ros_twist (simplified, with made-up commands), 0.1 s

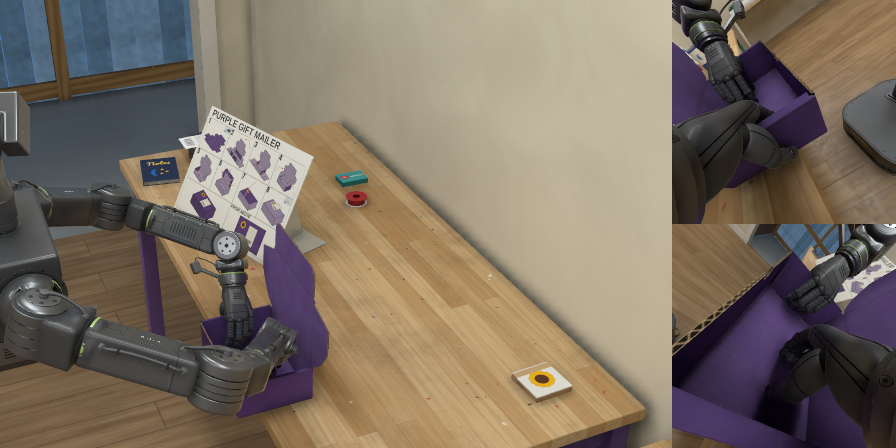R 506 -55 795, 5 0 -100, 12 99 1, 43, tips 13 12 104, 18 68 105, 3 66 105, -10 66 102, -23 68 92. L 477 115 800, -20 5 -98, 0 100 5, 16, tips 15 -31 104, 18 -60 105, 4 -58 105, -11 -58 102, -23 -61 92. Base. Camera -15 -1617 2118, 35 79 -50, 92 -40 0

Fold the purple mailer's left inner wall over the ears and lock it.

right_twist: {linear: {x: -0.023, y: -0.013, z: -0.060}, angular: {x: -0.14, y: 0.01, z: 0.04}}
right_gripper: {position: 0.033}
right_thumb: {thumb_x: 0.005, thumb_y: 0.049, thumb_z: -0.010}
right_index: {index_x: -0.004, index_y: -0.028, index_z: -0.001}
right_middle: {middle_x: 0.000, middle_y: -0.011, middle_z: -0.005}
right_ring: {ring_x: 0.000, ring_y: 0.000, ring_z: 0.000}
right_little: {little_x: 0.000, little_y: 0.000, little_z: 0.000}
left_twist: {linear: {x: -0.037, y: -0.006, z: -0.060}, angular: {x: 0.01, y: 0.33, z: 0.01}}
left_gripper: {position: 0.001}
left_thumb: {thumb_x: 0.000, thumb_y: 0.000, thumb_z: 0.000}
left_index: {index_x: 0.000, index_y: 0.000, index_z: 0.000}
left_middle: {middle_x: 0.000, middle_y: 0.000, middle_z: 0.000}
left_ring: {ring_x: 0.000, ring_y: 0.000, ring_z: 0.000}
left_little: {little_x: 0.000, little_y: 0.000, little_z: 0.000}
cmd_vel: {linear: {x: 0.000, y: 0.000}, angular: {z: 0.00}}
